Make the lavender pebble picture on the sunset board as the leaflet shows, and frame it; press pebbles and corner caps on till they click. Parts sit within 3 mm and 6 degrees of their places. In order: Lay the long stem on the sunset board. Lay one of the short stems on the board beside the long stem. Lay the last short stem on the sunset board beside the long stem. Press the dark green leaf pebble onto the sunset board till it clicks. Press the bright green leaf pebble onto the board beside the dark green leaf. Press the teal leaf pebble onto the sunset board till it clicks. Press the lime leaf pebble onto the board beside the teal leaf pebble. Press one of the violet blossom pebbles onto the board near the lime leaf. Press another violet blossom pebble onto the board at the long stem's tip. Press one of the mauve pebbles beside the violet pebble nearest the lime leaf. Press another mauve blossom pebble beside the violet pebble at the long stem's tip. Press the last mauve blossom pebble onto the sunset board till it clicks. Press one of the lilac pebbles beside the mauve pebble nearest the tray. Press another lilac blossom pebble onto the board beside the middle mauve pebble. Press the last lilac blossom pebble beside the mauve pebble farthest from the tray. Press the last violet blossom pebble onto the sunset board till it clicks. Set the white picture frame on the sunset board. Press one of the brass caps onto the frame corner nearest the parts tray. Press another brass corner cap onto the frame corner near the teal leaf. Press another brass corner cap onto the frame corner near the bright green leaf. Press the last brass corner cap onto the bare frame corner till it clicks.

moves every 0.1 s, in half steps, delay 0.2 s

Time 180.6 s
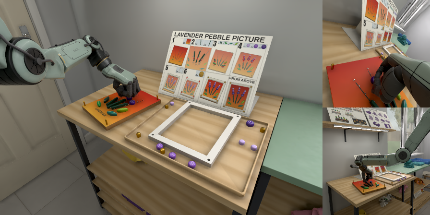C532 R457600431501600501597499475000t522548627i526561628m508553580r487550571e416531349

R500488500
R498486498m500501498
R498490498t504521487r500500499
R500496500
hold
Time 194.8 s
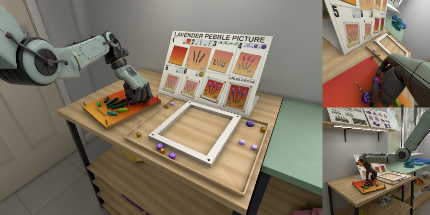C532 R467601423489599506587512452013t522534628i524579631m508553583r487550574e424531348

R509464477r500499502
R519466454502500504500
R527474433
R533482417502500504500
R536490407502500504500m500500501
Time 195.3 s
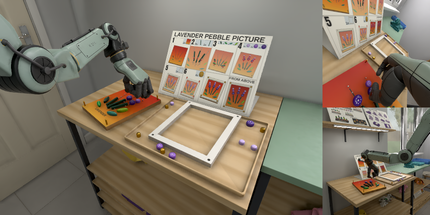C532 R470592416487599508587515452013t522533628i524579631m508553589r487548579e424536338

R539494402502500504500
R539494402502500504500
R537498403500500504500
R537500403500500504500
R539502404502500504500
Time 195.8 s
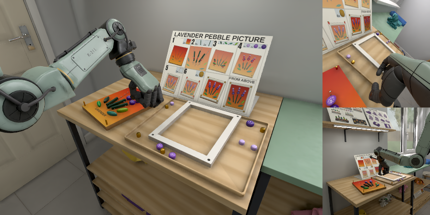C532 R480589390483598510586520453013t522533628i524579631m508553590r487548579e423543318

R539504404
R537508403
R536510405
R536514409
R533520417
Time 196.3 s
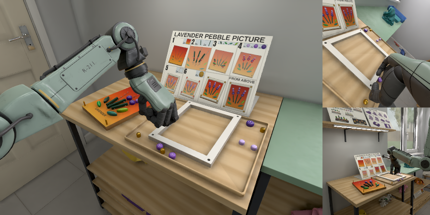C532 R491590363480597512585523453013t522533628i524579631m508553590r487548579e418546302

R525526434
R517528452
R511526471
R505520487
R503514494
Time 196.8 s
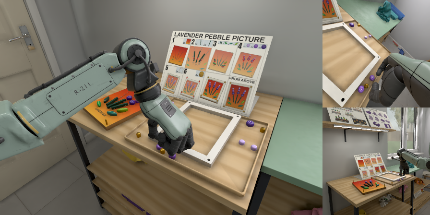C532 R497595345480597512585523453013t522533628i524579631m508553590r487548579e413546297

R502508498
R500504500
R500502500
hold
hold
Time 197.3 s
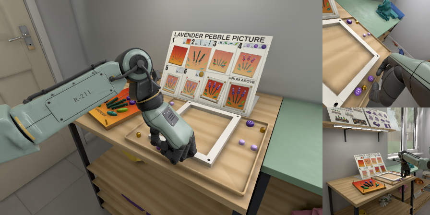C532 R498599343481597511585522453013t522533628i524579631m508553590r487548579e412546296

R507502507t501501500i500498499
R513506513m500500499
R511512513t500503499i500496498m500500496r500500497
R505516509500502502500t500499500i499500500m499500500r500500501
R502518504t500502500i500499500m499500500r500500499
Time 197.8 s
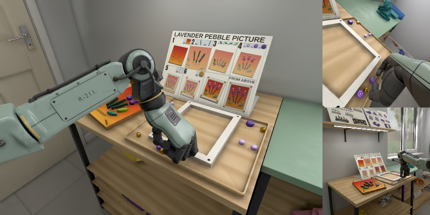C532 R500601345481597511585522453011t522535628i524577630m508553588r487548579e414546298

R500520500t500500501i500501501m500500502r500500502
R500516498
R500510500
hold
hold
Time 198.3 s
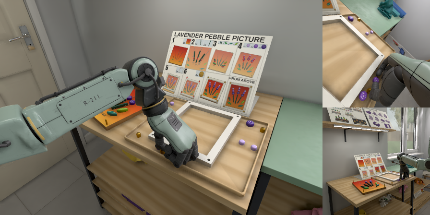C532 R500605345480597511585523452011t522535629i524577630m508552589r487548580e415546298

R500500500
hold
Rt500502500i500498500
Rt500505500i500495500
hold
Ri501495500
Rt500498499i500499499
Rt500501498i500497498m500500498r500500498
